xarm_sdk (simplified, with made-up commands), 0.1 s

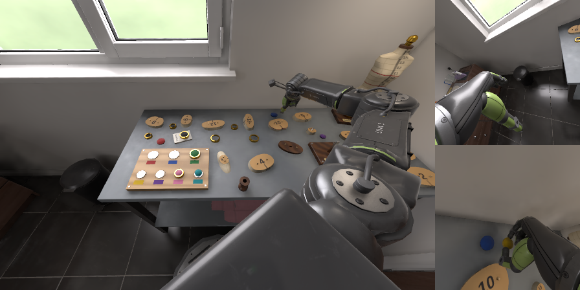R 419 -718 44, 0 0 -100, 42 -91 0, 13, tips 18 27 106, 17 66 108, 7 44 63, -10 42 57, -22 42 51. L 423 416 362, 0 0 -100, -100 0 0, 96, tips 15 12 123, 21 -106 124, 4 -106 125, -13 -107 122, -28 -104 102. Base. Head -35 49. Camera 84 -46 522, 53 -37 -76, -57 -82 0
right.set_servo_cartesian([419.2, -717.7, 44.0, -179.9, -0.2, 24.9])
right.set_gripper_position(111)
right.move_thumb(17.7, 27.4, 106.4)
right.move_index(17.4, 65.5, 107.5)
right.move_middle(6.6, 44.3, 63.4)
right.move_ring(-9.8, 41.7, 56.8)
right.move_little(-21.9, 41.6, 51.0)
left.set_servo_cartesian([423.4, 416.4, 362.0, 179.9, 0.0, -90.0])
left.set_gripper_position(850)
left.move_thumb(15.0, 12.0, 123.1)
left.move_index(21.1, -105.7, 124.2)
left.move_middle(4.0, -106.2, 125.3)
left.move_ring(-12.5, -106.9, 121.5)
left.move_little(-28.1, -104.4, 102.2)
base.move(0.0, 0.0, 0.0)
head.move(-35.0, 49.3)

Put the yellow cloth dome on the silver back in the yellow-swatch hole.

right.set_servo_cartesian([423.3, -664.9, 53.6, -179.9, -0.2, 30.0])
right.set_gripper_position(0)
right.move_thumb(17.4, 29.5, 104.8)
right.move_index(18.2, 60.9, 105.8)
right.move_middle(6.6, 44.4, 63.1)
right.move_ring(-9.8, 42.6, 55.8)
right.move_little(-21.4, 41.3, 51.5)
left.set_servo_cartesian([423.1, 416.7, 362.0, 179.9, -0.1, -90.0])
base.move(-0.1, -0.1, 0.0)
